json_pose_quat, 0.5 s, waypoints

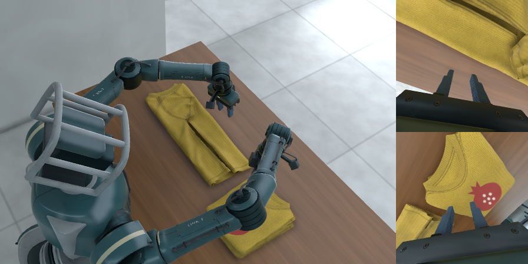R 517 -159 897, -33 -4 -94, -60 -76 24, 37. L 645 157 873, 19 -1 -98, -18 98 -5, 38. Base. Camera -114 -686 2132, 38 50 -78, 82 -57 4
{"right": {"position": [0.517, -0.159, 0.897], "rotation": [0.078, 0.926, -0.337, -0.149], "gripper": 0.037}, "left": {"position": [0.645, 0.157, 0.873], "rotation": [0.094, -0.093, 0.991, -0.015], "gripper": 0.038}, "base": [0.000, 0.000, 0.000]}

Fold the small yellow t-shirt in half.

{"right": {"position": [0.488, -0.127, 0.895], "rotation": [0.037, 0.976, -0.214, -0.005]}, "left": {"position": [0.636, 0.138, 0.884], "rotation": [0.076, -0.379, 0.921, -0.051]}}
